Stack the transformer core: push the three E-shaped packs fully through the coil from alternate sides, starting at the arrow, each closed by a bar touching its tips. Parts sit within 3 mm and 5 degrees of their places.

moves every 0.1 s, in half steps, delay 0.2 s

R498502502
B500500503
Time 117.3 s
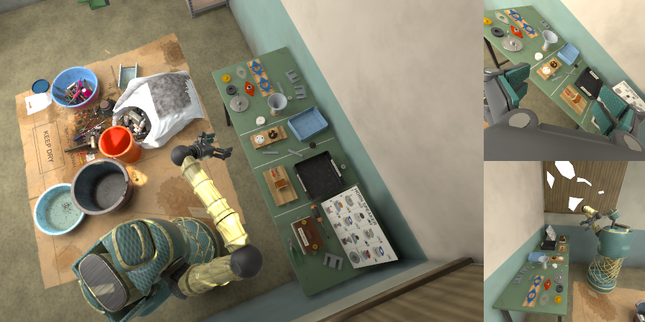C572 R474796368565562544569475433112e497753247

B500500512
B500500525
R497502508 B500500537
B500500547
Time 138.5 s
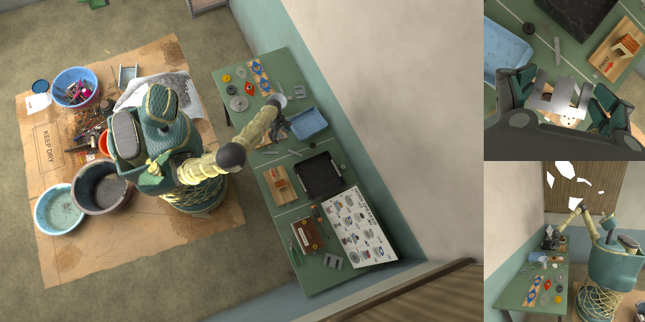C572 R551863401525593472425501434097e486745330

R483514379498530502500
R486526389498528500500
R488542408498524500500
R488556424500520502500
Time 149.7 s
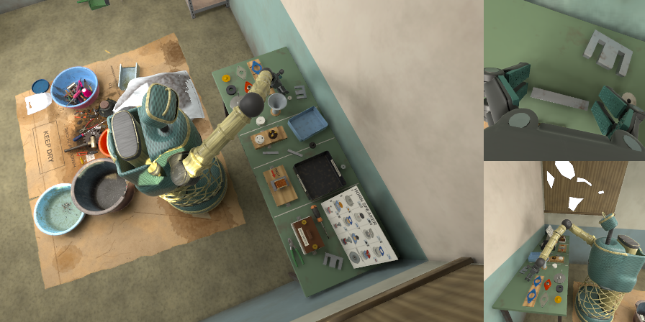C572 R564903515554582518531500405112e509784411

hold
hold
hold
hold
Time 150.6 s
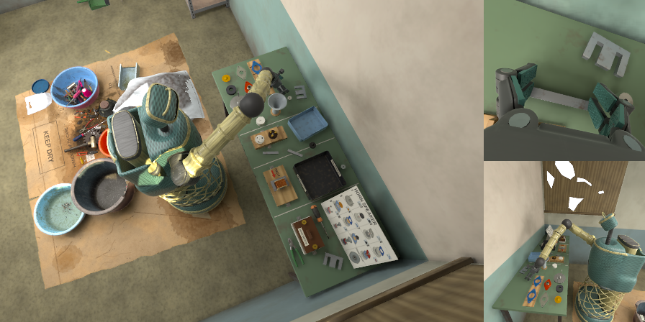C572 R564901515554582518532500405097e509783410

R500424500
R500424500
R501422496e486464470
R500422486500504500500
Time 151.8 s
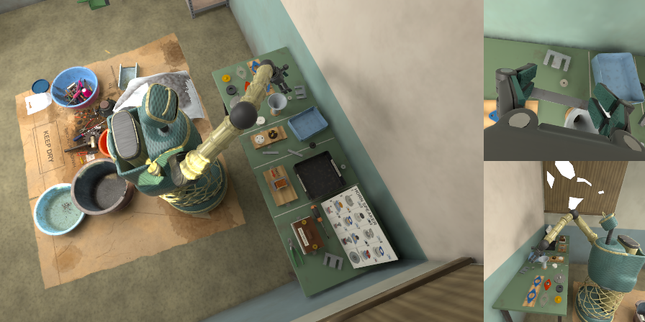C572 R564862485557582505508501400097e498756380

R497504367498532502500
R499504367498532502500
R499502367498532502500
R497502367498534500500
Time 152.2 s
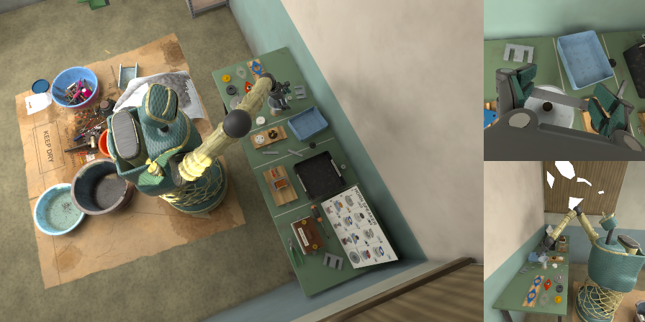C572 R563863456557582492485501401097e493749366

R497502367498534500500
R497504367498532500500e470478438
R497504369498532502500e470482438
R497502369500534502500
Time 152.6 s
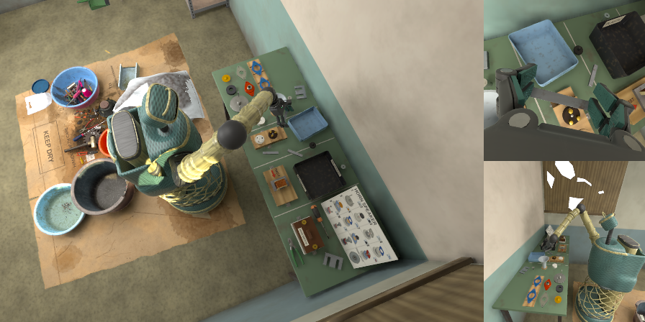C572 R562862431554582480465501406097e488745355

R497502369500534500500
R497502367498532500500
R495502366498532500500
R495502368498532500500
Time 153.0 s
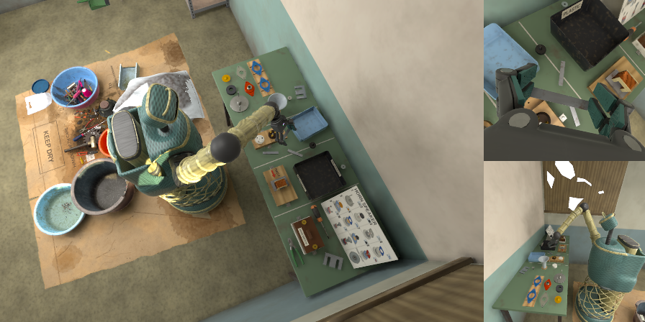C572 R561863399546582467441501419097e481742337

R495504368498534502500
R497504369498534502500
R497502369498532500500
R495502368498532500500
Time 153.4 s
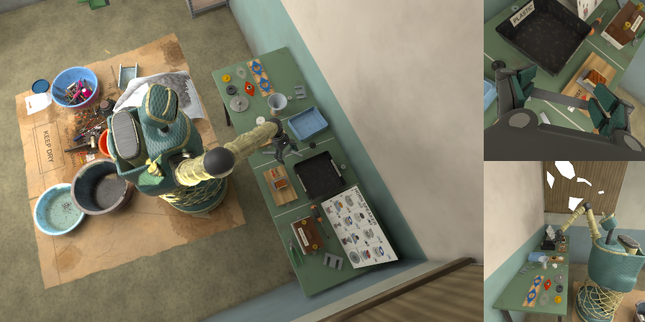C572 R560863370537583457424501436097e476741323

R494504372498532500500
R495518386498528500500
R496534407496524499500
R498552437498516500500
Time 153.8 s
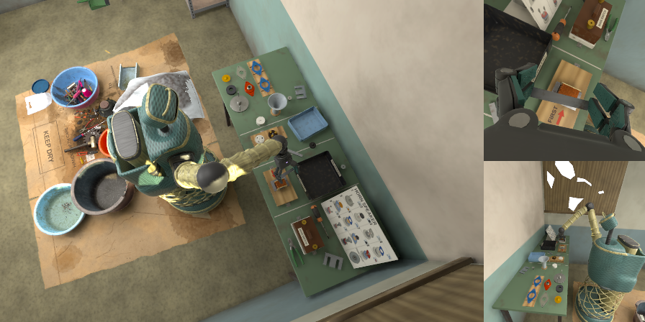C572 R559863345527583451412501453097e471742313

R499564462498510500500
R498568482
R499564494e541518507
R498560500
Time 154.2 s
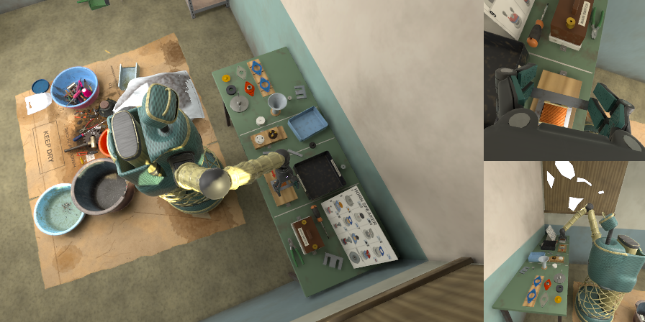C572 R558873330521582447407500464097e475745310

R498558500
R500550502
R500540502
R498528500
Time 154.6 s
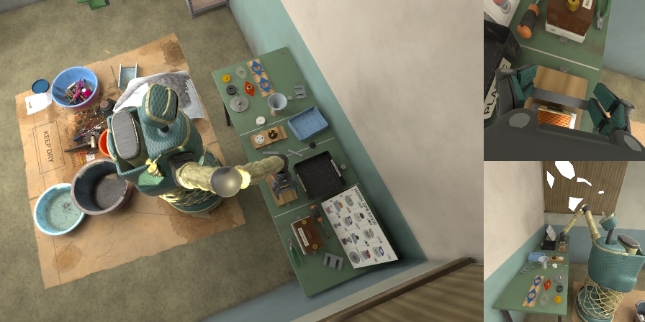C572 R558887329520582446406500465097e485749312

R498516500
R498508502
hold
hold
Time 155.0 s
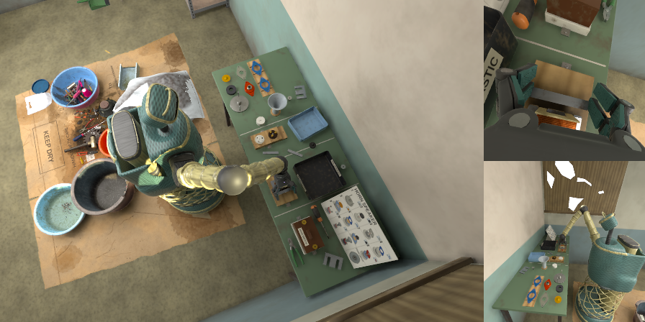C572 R558893329521582447406500465097e490752314

hold
R499506504
R497512510500502500500
R496516514
R496514514
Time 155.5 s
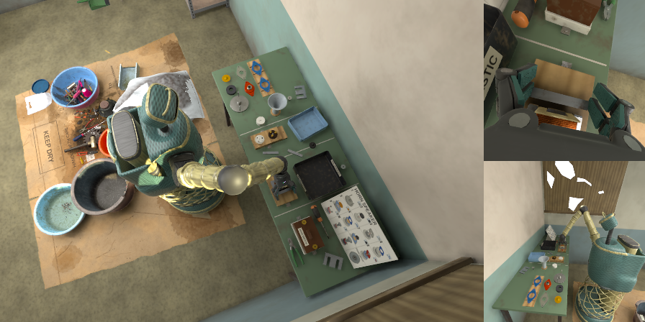C572 R558894329520582447406500465097e491752315

R494510511
hold
R498502504
hold
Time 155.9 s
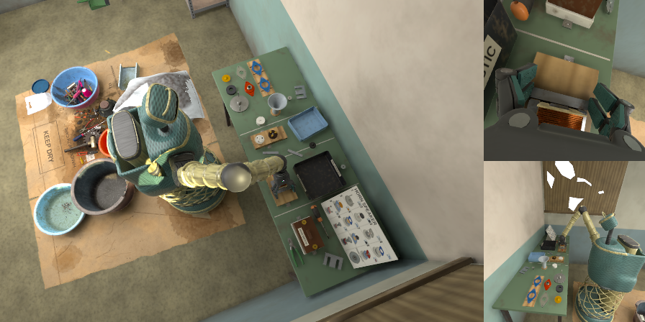C572 R557897332520582446406500466097e493753317

hold
R500502502500500500515
R500502500
hold
hold
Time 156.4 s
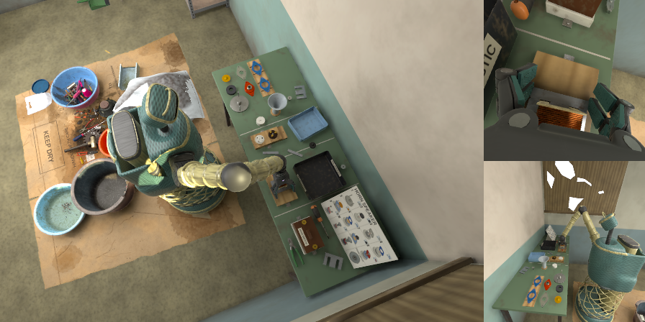C572 R557897332521582446406501465097e493753317

hold
hold
hold
R500492502
R500478502
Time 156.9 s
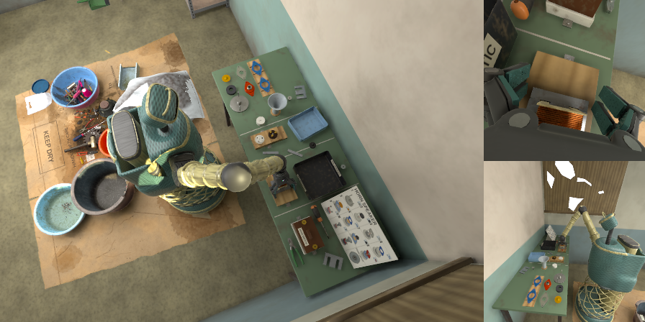C572 R557897332520582446406501465112e493753317

R500458502
R501444504500498500500
R504444519500496500500
R509456539498492500500
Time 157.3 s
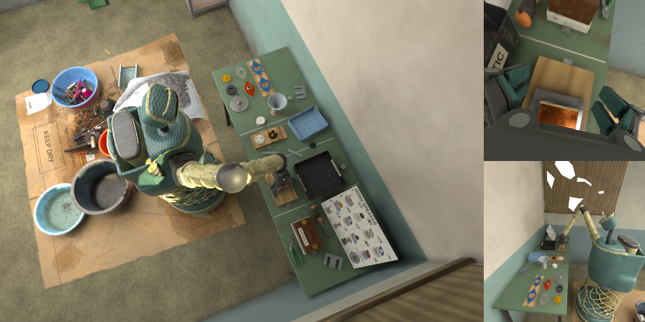C572 R557890332521582447406501465112e489750316

R515476569498484500500
R520492591500480500500
R524500610500476500500
R527502622500472500500
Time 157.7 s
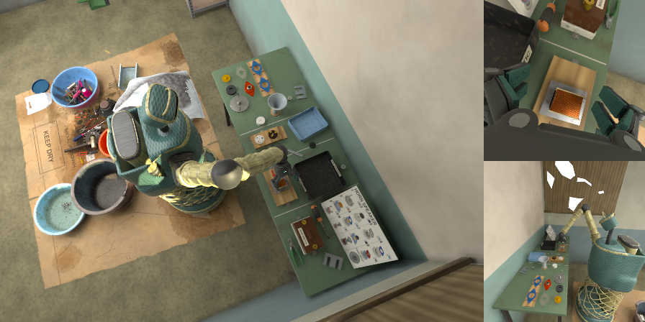C572 R560881343525582448410501457112e484747318

R528502629500470500500
R528502631502470500500
R528504629502472500500
R528502629502472498500
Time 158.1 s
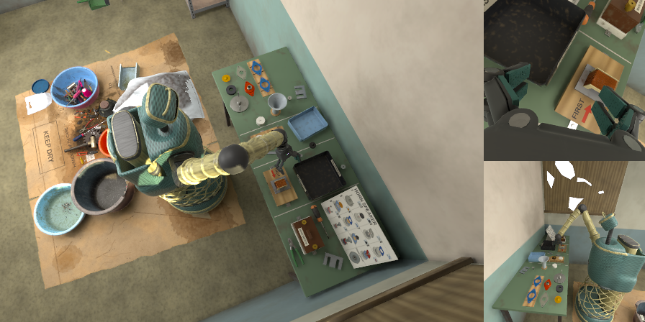C572 R567881373536582455422500437112e492748337

R528502631502470498500
R528502631500470498500
R528502629500470500500
R528502631502470500500
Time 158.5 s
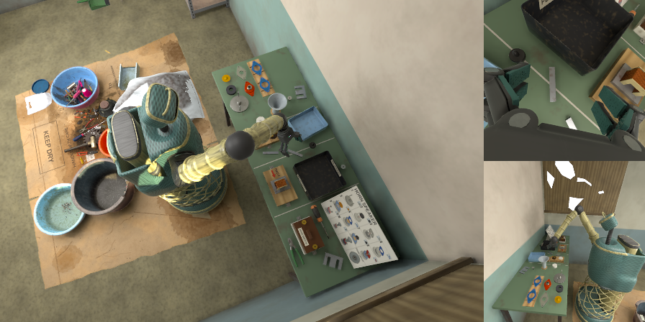C572 R573881402545581463437500422112e498751352

R528502629502470498500
R526504628502470498500
R526504630502470500500
R528502631502470500500
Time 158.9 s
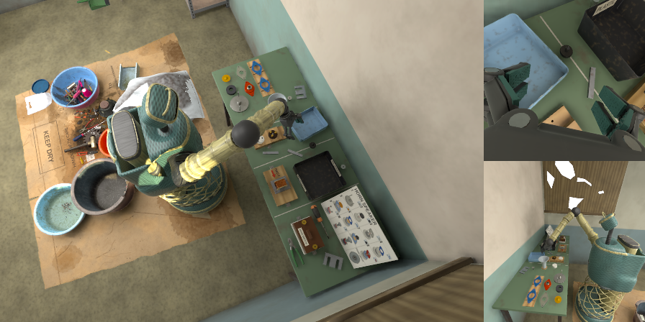C572 R578881426551581473453500412112e502755362

R528502631502472498500
R526502630502472498500
R526502630502470498500
R526502628502470498500
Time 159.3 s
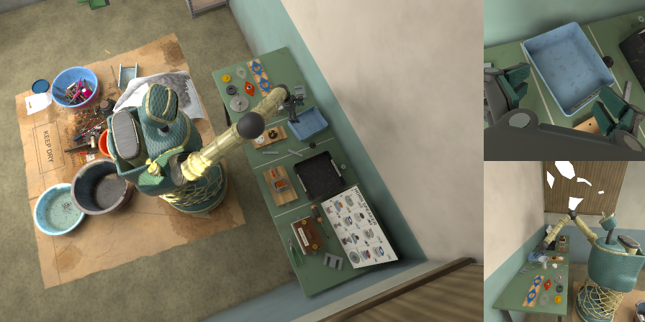C572 R584881458556582485475500403112e509765379

R527506620500472498500
R524508614500474498500
R521512602502476498500
R521518587502480498500
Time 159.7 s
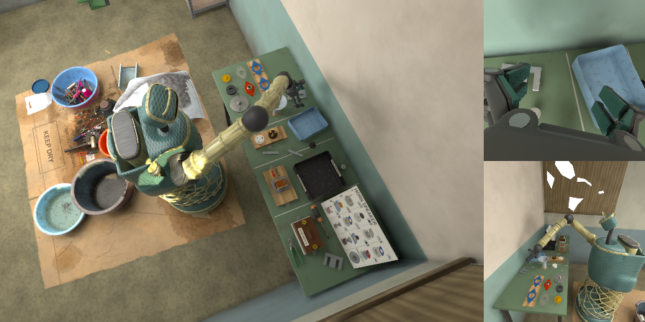C572 R590882485558582497496499400112e514776391

R521524571502484498500
R519530557502486498500
R515532538502490498500
R513530522502494498500
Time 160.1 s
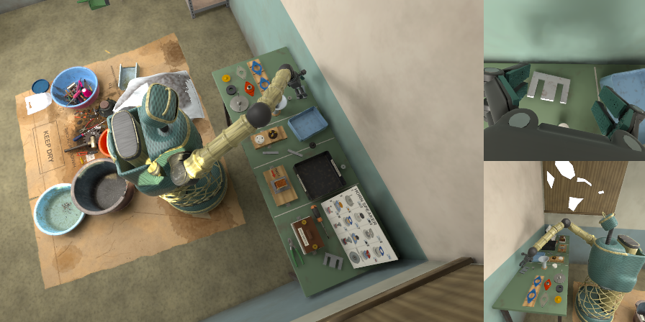C572 R594885500558582504507499400112e517784398

R509524511
R505518505
hold
hold
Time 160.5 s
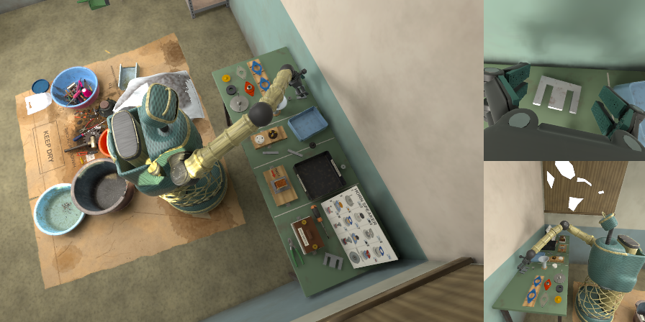C572 R596891505558581506511500401112e520791402

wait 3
R500502498
hold
hold
R500502500
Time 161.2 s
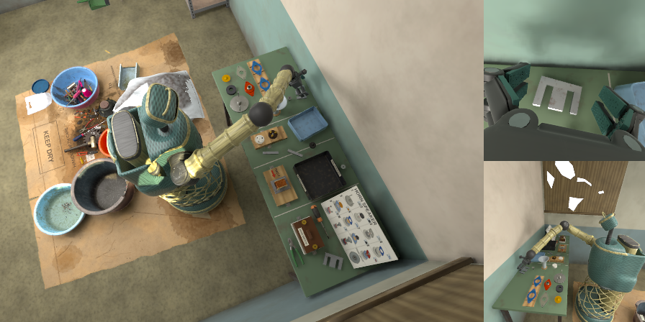C572 R596891504558581507511500401112e520791402

hold
R500504500
R502510500
R502520502e497504508
R503532504e500512514
R505540505498500500500e504518513
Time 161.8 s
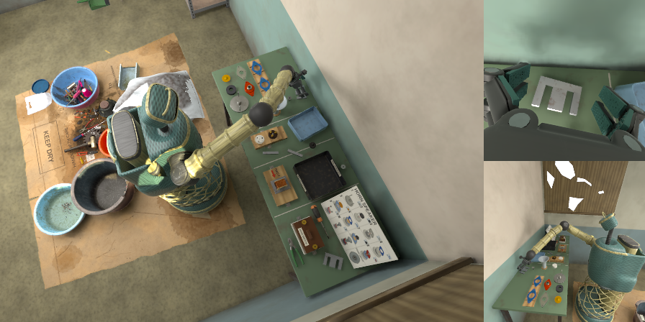C572 R596893504558581507511500401112e520792402

R504540501e505518511
R502532500e503512506
R500522500e502506502
R500514500
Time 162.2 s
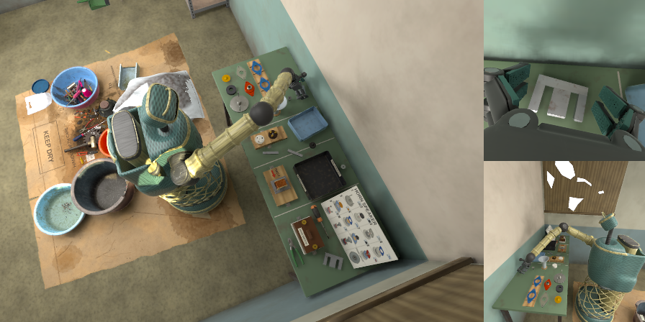C572 R597901505558581506511499401112e521796406

hold
hold
hold
hold
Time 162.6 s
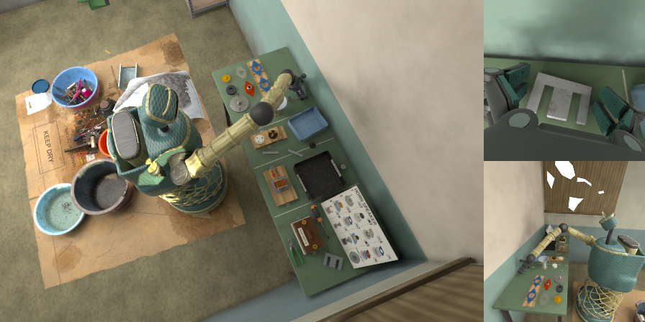C572 R598903505558581506511500401112e521797406

R500502500500500500471
hold
hold
hold
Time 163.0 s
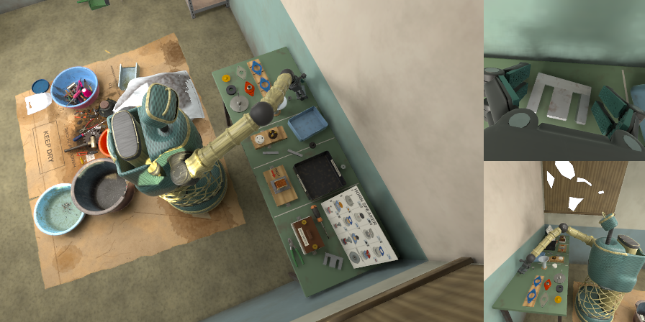C572 R598903505558581506511500401107e521797406

hold
hold
R500492500
R498478498
R492452497
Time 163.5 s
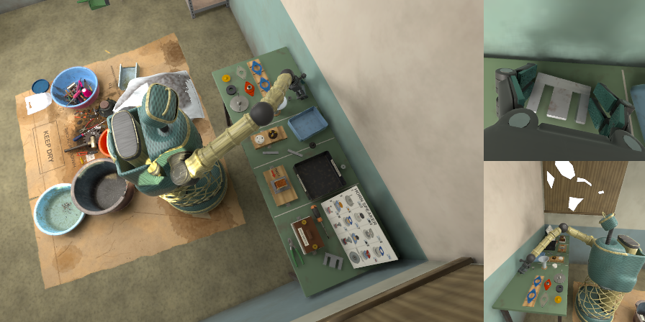C572 R597903505558581506511500401097e522797406

R485432490
R477422473500504500500
R474424454500510500500
R473436428500516502500e472428448
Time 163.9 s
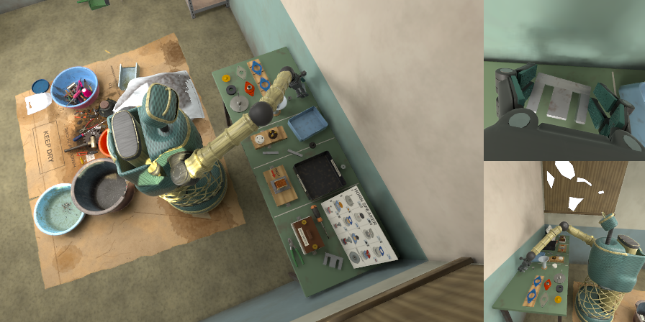C572 R595892503558581506511500401097e519788401

R476452406500520502500
R476468388500524500500
R478482376498526500500
R478492370498528502500
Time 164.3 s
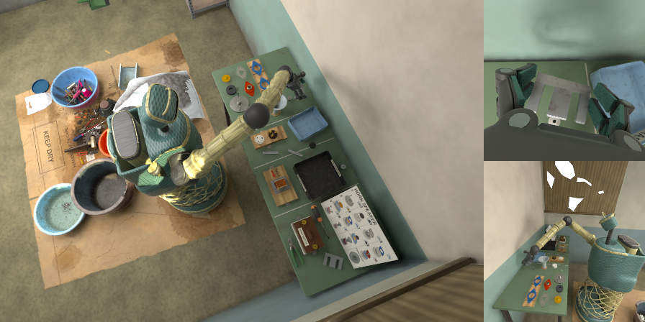C572 R590880490558581500501500400097e514777392

R479498368500528502500
R479502364498528502500e474454436
R477500364498530500500
R477500366498530500500
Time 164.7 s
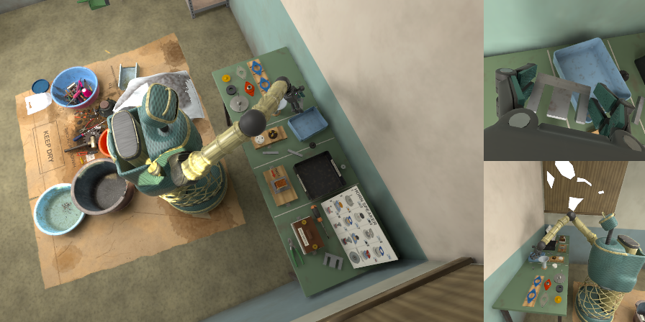C572 R585877458557581488479501402097e508763374

R477500366498530502500
R477500364500530502500
R477500366500530502500
R477500366498528500500
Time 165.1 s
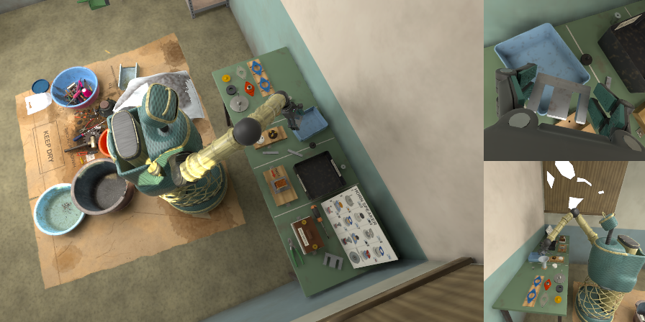C572 R581877433554581477461500408097e504757364

R477500366498528500500
R477500366498530502500
R475500366498530502500
R475500366498530500500
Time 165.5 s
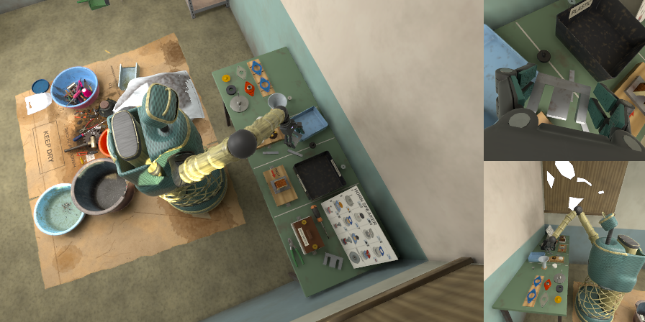C572 R576877404548581467442501418097e498752348

R475500366498530500500
R477500368500530500500
R476500370500528500500
R476500374498528502500
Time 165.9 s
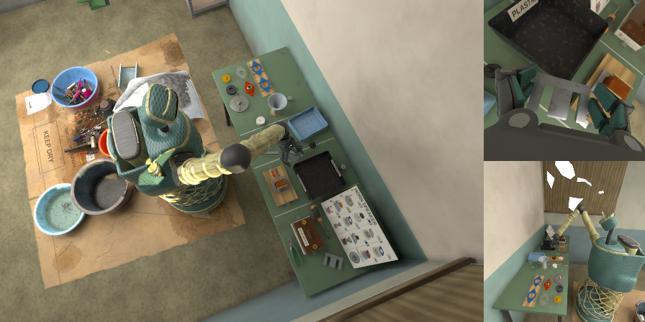C572 R570877374539581457426500433097e492749332

R477502380498526502500
R481506395498524500500
R482510405498522500500
R484514421498518500500
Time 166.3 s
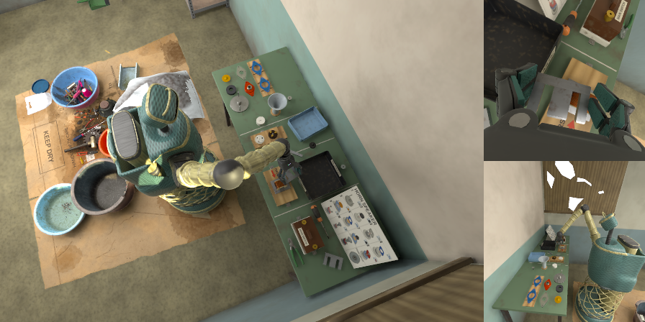C572 R564878344528582450413500451097e484748314

R488518436498514500500
R492522453498510500500
R494524467500508500500
R494520483
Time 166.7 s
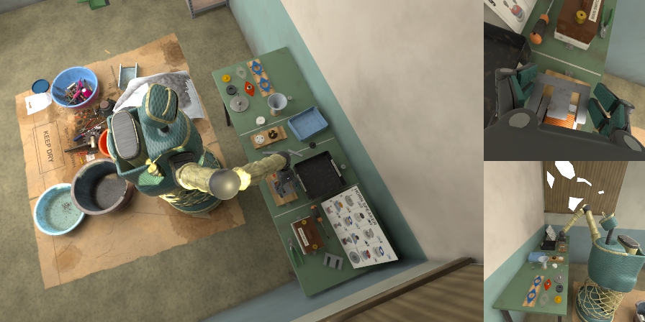C572 R562880329523581446408500461097e482749309

R497514494
hold
hold
hold
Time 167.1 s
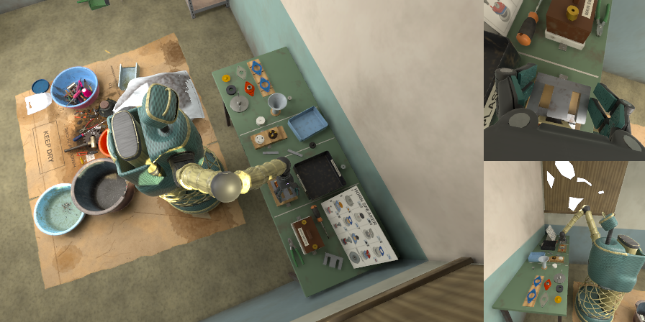C572 R561885324521581446407500464097e484750307

R498500502
hold
R498500504
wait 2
R498500502
